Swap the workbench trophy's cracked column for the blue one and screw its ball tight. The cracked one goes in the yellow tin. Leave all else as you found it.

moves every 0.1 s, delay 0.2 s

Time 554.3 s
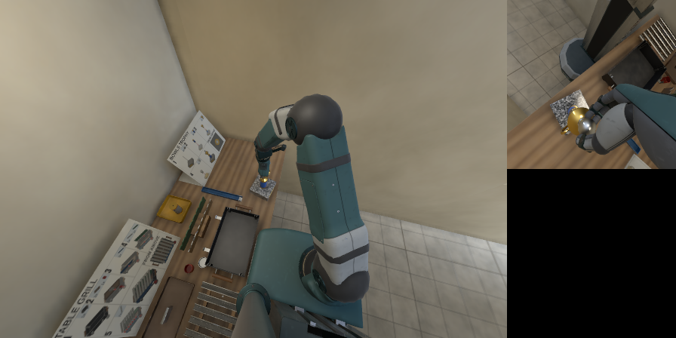C558 R514686372509580560488560421028t515525624i521569625m504568626e527556314

Rt501507499i500498500m500498499
R500500500500503500500t502516496i500494498m500497498
R499500501500514500500t502522494i500490497m500495497
R497500500500527500500i500490497
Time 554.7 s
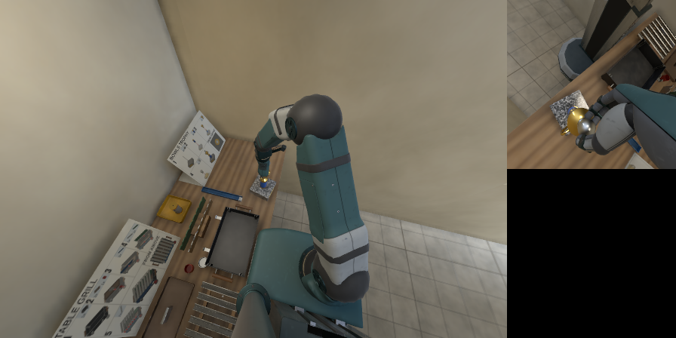C558 R514686371510580560486560422026t515525624i521567625m504566626e527556314

R496500501500541500500i500489497m500493498
R495500502500551500500t503519495
R494500503500556500500i499489497
R495500504500557500500
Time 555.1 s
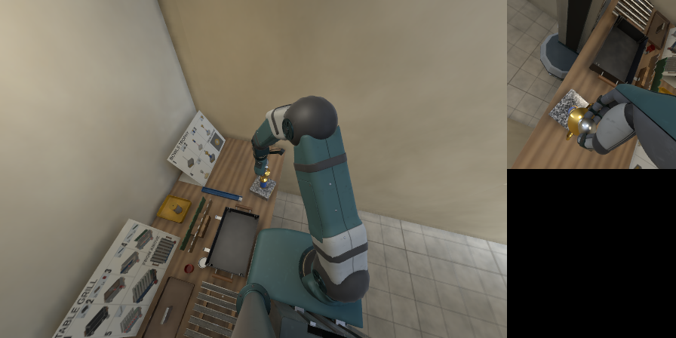C558 R514686372539580546448560439024t514527624i522567625m504566625e525558316

R496500505500558500500
R497500506500559500500
R499500507500561500500
R500500507500561500500
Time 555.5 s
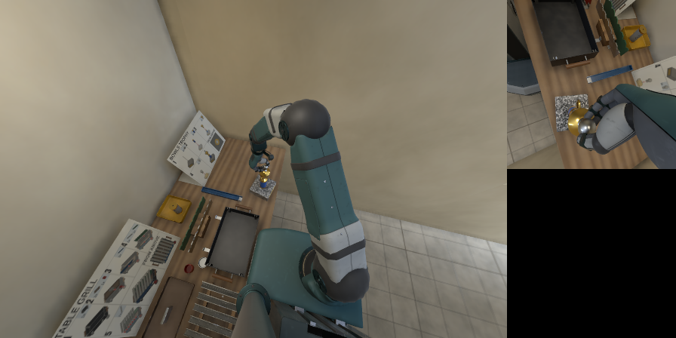C558 R513686372560580502420560496024t514526624i521566625m504565625e525562319

R502500506500562500500
R503500506501562500500
R504500505501562500500
R505500504501562500500t505520494
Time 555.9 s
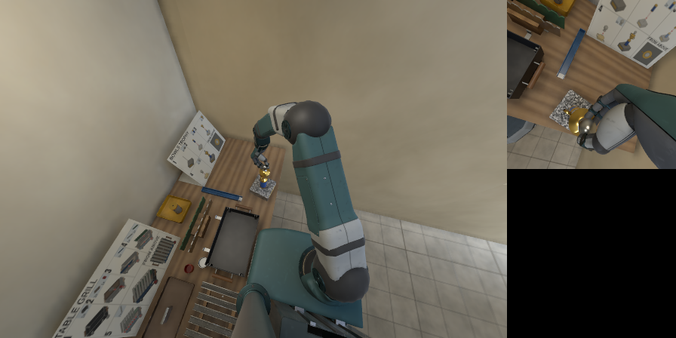C558 R513686373541580455446561559024t514526624i521566625m504565625e528564322

R506500503500561500500
R507500502500561500500
R507500500501561500500
R506500499501560500500
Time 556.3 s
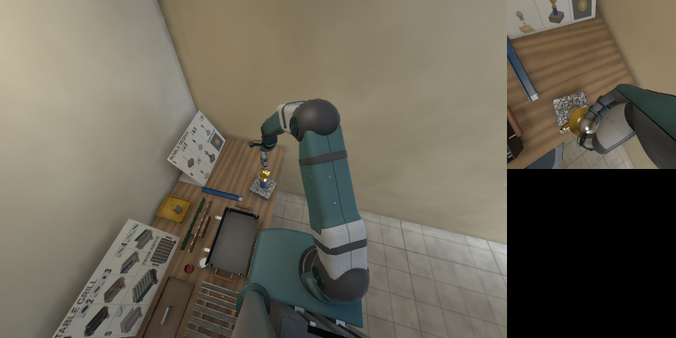C558 R514686373492579440511561579024t514526624i521566625m504565625e532563322

R506500497500559500500
R505500496500558500500
R504500495500557500500
R503500495500557500500
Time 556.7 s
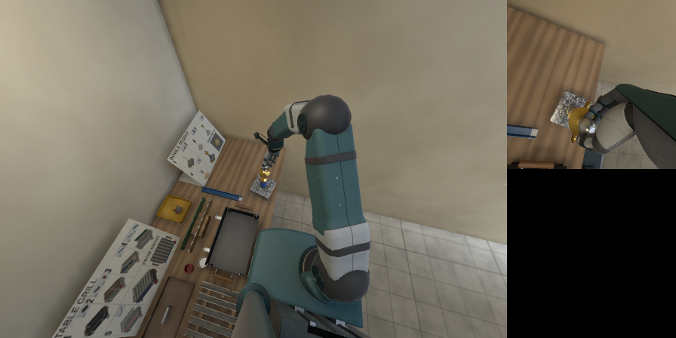C558 R515686373450580466566560545024t515527624i521566625m504565625e535559319

R502500494500556500500
R500500494500555500500
R499500494500554500500
R499500495500552500500
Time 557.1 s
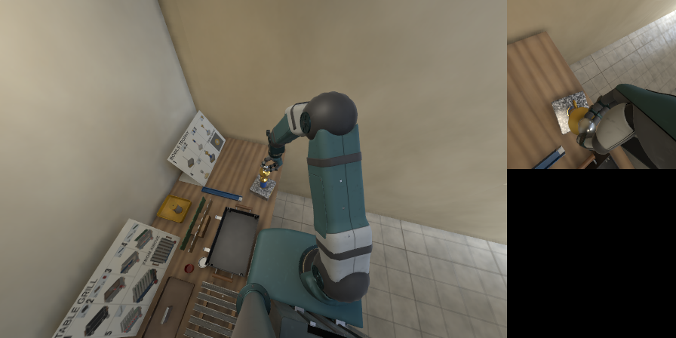C558 R515686373441580512578560485024t515527624i521566625m504566625e534556316

R498500496500545500500
R498500497499536500500
R499500498499521500500t503516495i499491497m501495498
Rt503518495i499490497m501494498
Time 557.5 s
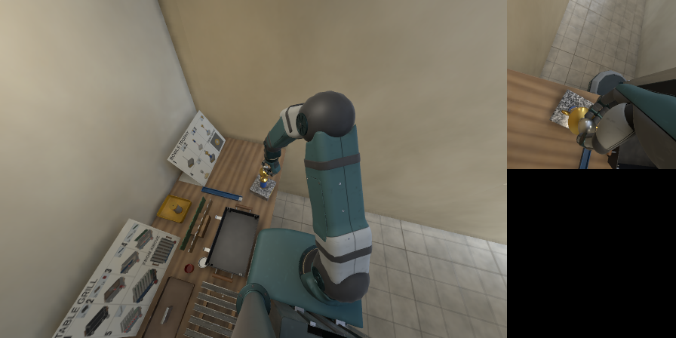C558 R515686372460580545553561441024t515527624i521567625m504566625e532554314

Rt503516495i499491497m501495498
Rt503513497i499493498
Rt502510498i500494499m500497499
R501500500t501504500i500498500m500499500
R501500500500499500500t500499500i500501500m500501500
Rt500497500i500503500m500503500
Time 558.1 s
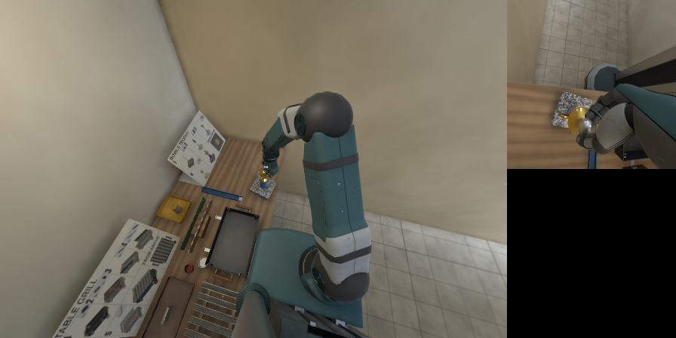C558 R515686372463580547549560437025t515526624i521567625m504566625e531554314

R501500501500496500500t500496500i500505500m500505500
R501500502500486500500
R502500503500474500500i500502500m500504500
R502500504500461500500
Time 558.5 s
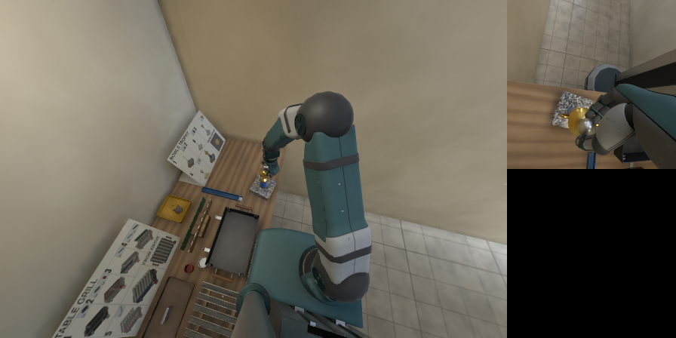C558 R515686372459580544554560442034t515522624i521571625m504570626e532554315

R502500505500452500500
R502500506500447500500i500501500
R500500506500445500500
R499500506500444500500
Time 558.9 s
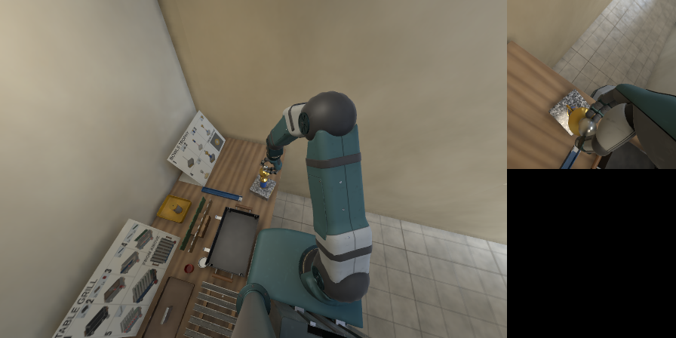C558 R515686373441580511578560485036t515521625i521572625m504573625e534556316

R497500506500444500500
R496499505500443500500
R495500504500442500500
R494500503500441500500
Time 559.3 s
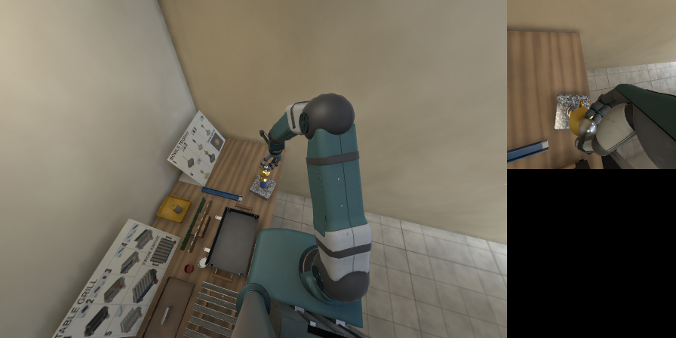C558 R515686373451580465566560545036t515521625i521573625m504573625e535559320

R494500502500440500500
R493499501500439500500
R493499500500439501500
R494500498500439500500
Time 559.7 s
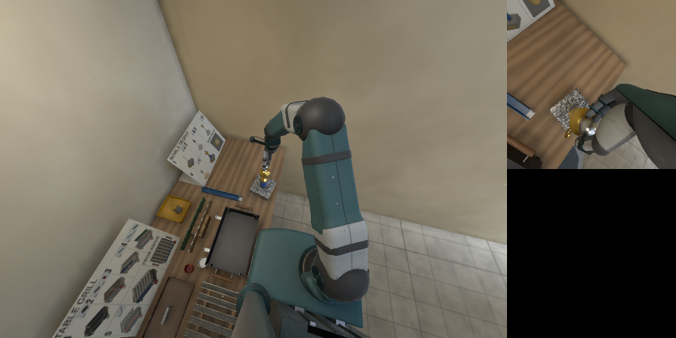C558 R514686373493580440509561579036t515521625i521573625m504573625e532563322

R495500496500438501500
R495500495500438500500
R496500494500438500500
R498500493500438500500
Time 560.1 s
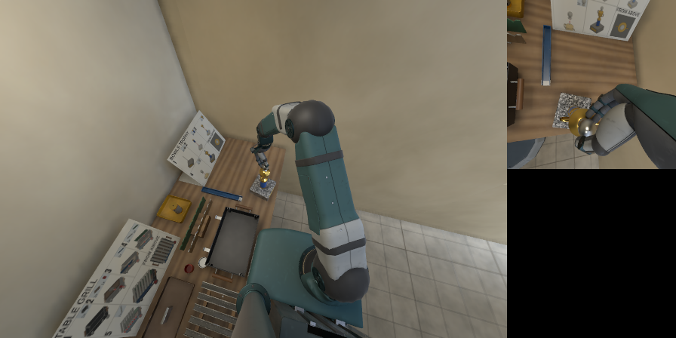C558 R513686373542580456445560557036t515521625i521573625m504573625e528564322

R499500493500439500500
R501500493500440500500
R502500493500440500500
R504500494500441500500
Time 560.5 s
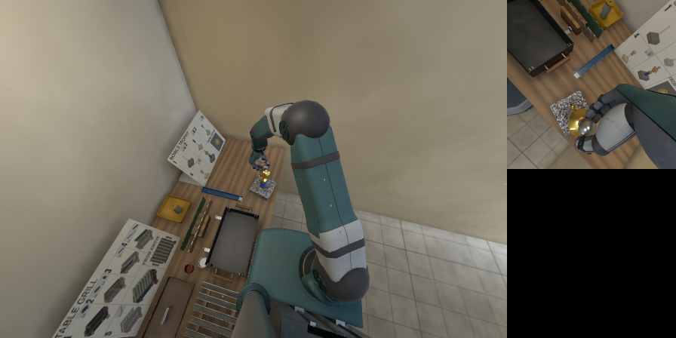C558 R513686372560580504420560495036t515521625i521573625m504573625e525562319

R505499495500442500500
R505499496500443500500
R505500497500445500500
R505500498500452500500
